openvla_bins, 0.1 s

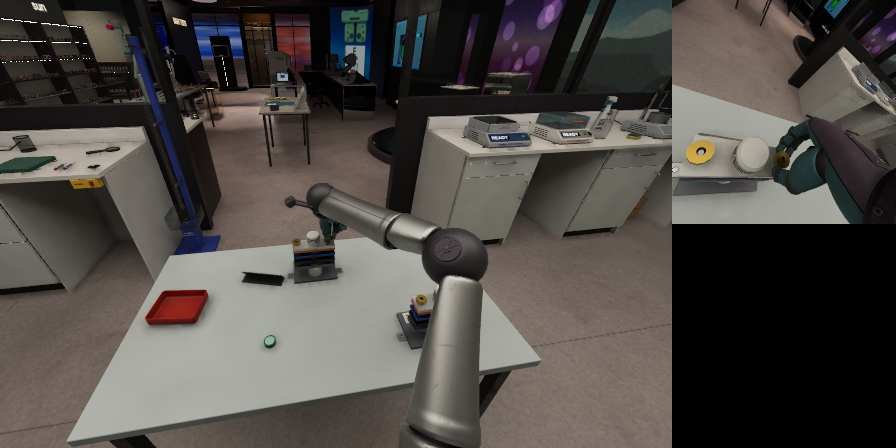R -21 48 883, 0 84 54, 26 -52 81, 19, tips 16 31 124, 24 65 125, 6 65 124, -10 40 64, -21 39 58. Base. Camera 672, 0 -84 -54

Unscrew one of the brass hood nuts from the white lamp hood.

128 128 128 127 97 107 10 128 130 127 128 127 128 128 127 128 128 128 127 128 128 128 128 128 128
